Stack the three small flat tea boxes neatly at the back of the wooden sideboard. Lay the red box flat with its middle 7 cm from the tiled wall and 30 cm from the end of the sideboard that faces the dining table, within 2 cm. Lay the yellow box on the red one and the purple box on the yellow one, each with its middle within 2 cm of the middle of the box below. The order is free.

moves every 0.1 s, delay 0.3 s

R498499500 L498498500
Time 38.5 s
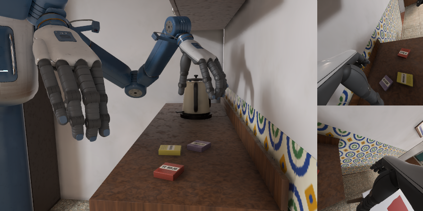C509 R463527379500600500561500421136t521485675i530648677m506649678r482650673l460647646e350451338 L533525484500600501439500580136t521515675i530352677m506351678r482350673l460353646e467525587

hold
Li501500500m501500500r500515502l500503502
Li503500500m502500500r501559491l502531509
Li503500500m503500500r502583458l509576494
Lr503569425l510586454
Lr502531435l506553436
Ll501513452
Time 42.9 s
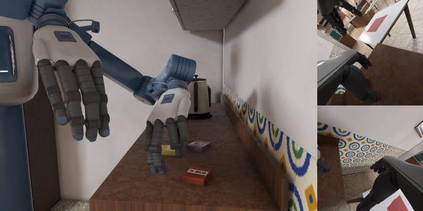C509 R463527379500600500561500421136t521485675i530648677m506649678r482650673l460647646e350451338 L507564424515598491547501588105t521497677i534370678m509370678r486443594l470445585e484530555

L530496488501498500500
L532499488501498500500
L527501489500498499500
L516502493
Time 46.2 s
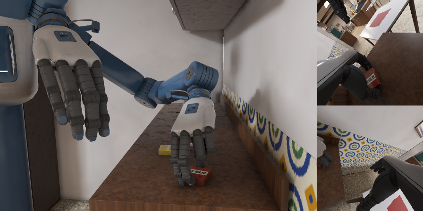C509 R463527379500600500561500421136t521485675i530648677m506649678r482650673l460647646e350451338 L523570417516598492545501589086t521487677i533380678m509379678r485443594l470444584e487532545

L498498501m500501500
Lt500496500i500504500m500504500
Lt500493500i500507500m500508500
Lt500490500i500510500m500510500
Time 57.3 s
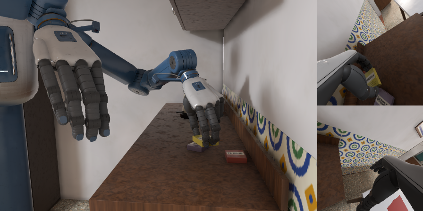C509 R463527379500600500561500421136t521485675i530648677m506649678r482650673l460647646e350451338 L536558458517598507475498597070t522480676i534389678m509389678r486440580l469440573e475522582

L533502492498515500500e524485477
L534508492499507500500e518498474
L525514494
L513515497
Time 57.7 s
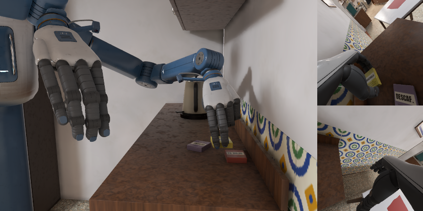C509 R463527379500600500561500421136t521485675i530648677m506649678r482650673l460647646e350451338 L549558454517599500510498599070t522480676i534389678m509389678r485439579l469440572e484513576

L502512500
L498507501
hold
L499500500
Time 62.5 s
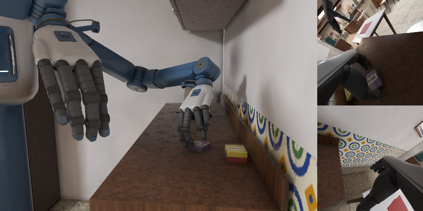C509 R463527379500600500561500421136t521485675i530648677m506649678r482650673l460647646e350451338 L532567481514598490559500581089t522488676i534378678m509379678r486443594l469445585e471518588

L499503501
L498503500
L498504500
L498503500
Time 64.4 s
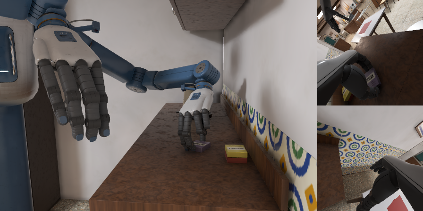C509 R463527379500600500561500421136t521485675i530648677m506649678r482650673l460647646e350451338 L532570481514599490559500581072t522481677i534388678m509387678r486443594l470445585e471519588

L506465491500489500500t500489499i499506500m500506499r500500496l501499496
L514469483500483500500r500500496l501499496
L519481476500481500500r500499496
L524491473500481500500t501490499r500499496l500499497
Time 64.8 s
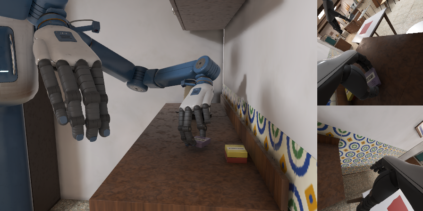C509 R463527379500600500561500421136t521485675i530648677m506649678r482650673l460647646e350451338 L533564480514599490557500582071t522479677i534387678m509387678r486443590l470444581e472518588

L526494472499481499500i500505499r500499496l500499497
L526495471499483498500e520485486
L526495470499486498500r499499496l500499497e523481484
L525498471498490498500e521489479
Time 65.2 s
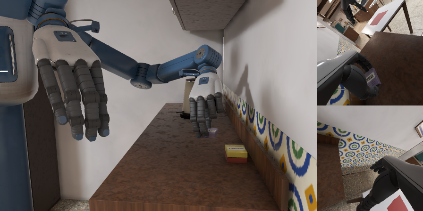C509 R463527379500600500561500421136t521485675i530648677m506649678r482650673l460647646e350451338 L540555471515599495535499594070t521479677i533388678m509388678r486442585l470443577e478514584

L523504474e516506472
L520509477r500498499l500499499
L513513484
L505515493
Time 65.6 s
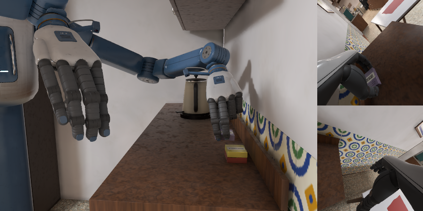C509 R463527379500600500561500421136t521485675i530648677m506649678r482650673l460647646e350451338 L551554459516599499515499599070t522479677i534388678m509388678r486442581l469442573e487507577

L499511499
L497505501
L498500500500500499500
hold
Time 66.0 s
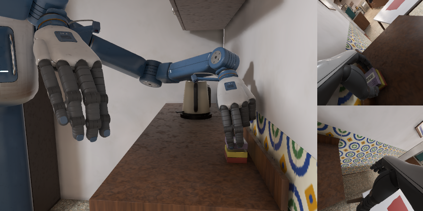C509 R463527379500600500561500421136t521485675i530648677m506649678r482650673l460647646e350451338 L558558452517599498514500599070t522479677i534388678m509388678r486440580l469441572e489511569

L499499500
hold
hold
hold
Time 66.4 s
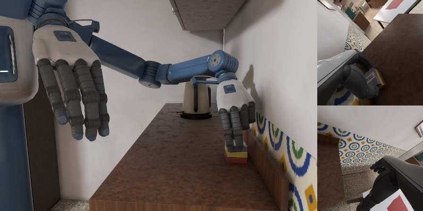C509 R463527379500600500561500421136t521485675i530648677m506649678r482650673l460647646e350451338 L558561452518598498514500599070t522479677i534388678m509388678r486440580l469441572e489512569

hold
L499499502
hold
hold
hold
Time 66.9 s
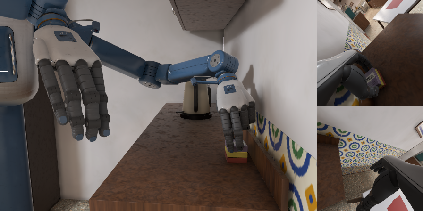C509 R463527379500600500561500421136t521485675i530648677m506649678r482650673l460647646e350451338 L558561452518598498514500599070t522479677i534388678m509388678r486440580l469441572e489512569

L498498500t500494500i500503500m500503500
Lt500499500i500501500m500501500
Lt500501500i500499500m500499500
hold
Lt500501500i500499500m500499500
Li500499500m500499500
Lt500504500i500495500m500495500
L498497501t500508500i500492500m500492500r500500504l501502505
L498491501t500510500i500490500m500490500r500502505l500502504
L498483501t500510500i500490500m500490500r500500507l501503508
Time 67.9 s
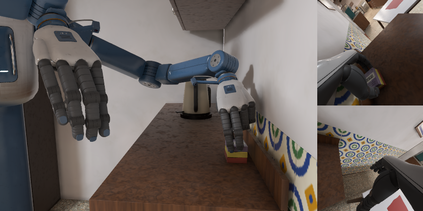C509 R463527379500600500561500421136t521485675i530648677m506649678r482650673l460647646e350451338 L558561452518598498514500599074t522482677i534386678m509386678r486440580l469441572e489512569

L494472500t500510500i500490500m500490500r500501506l500501505
L487464501r500500505l500500504
L473466503l501500502
L460474505r500500503l501500502
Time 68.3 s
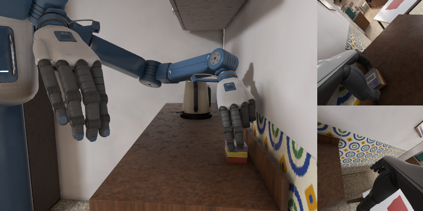C509 R463527379500600500561500421136t521485675i530648677m506649678r482650673l460647646e350451338 L558558452518598498514500599095t521492677i534375678m509375678r486441585l469443577e489511570

L451481506l501500502
L450483506500500501500r500501502l500500502
L451486506r500501502l500501502
L455488505
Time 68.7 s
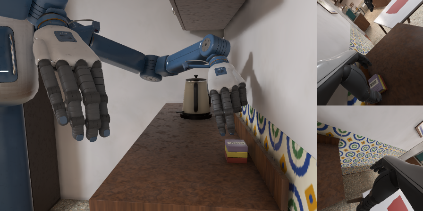C509 R463527379500600500561501421136t521485675i530648677m506649678r482650673l460647646e350451338 L549546453518598498513500599109t521499677i534369678m509369678r486441591l470444582e489504576

L465490504r500501501
L475492502l501500500
L486496501
hold
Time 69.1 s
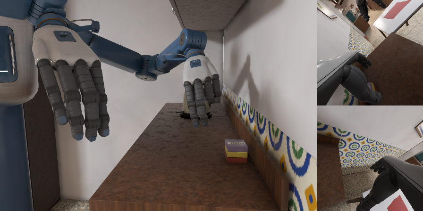C509 R463527379500600500561500421136t521485675i530648677m506649678r482650673l460647646e350451338 L529540456519598497513500599109t521499677i534369678m509369678r486442593l469445584e482505584

hold
hold
L498498501
hold
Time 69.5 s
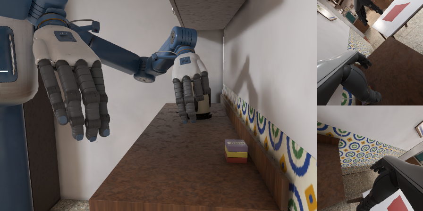C509 R463527379500600500561500421136t521485675i530648677m506649678r482650673l460647646e350451338 L523538457518598498513500599109t521499677i534369678m509369678r486443594l470445585e481506586

hold
hold
hold
hold
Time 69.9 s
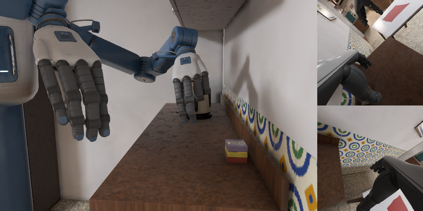C509 R463527379500600500561500421136t521485675i530648677m506649678r482650673l460647646e350451338 L523538457518598498513500599109t521499677i534369678m509369678r486443594l470444584e481506586

hold
hold
hold
hold
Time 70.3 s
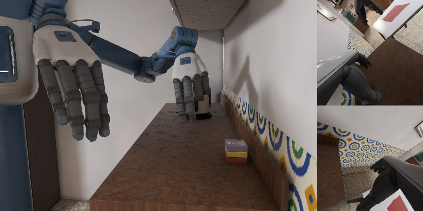C509 R463527379500600500561500421136t521485675i530648677m506649678r482650673l460647646e350451338 L523538457518598498513500599109t521499677i534369678m509369678r486443594l470444584e481506586

hold
hold
hold
hold
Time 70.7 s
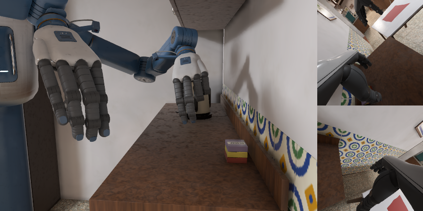C509 R463527379500600500561500421136t521485675i530648677m506649678r482650673l460647646e350451338 L523538457518598498513500599109t521499677i534369678m509369678r486443594l470444584e481506586

done
